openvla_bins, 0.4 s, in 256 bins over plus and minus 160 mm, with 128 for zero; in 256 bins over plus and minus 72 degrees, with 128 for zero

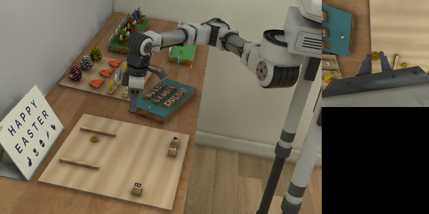R -94 -5 1599, -13 87 48, 5 49 -87, 25. Base. Camera 1661, 13 -87 -48

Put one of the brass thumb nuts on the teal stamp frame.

160 105 183 130 111 119 36 128 128 128
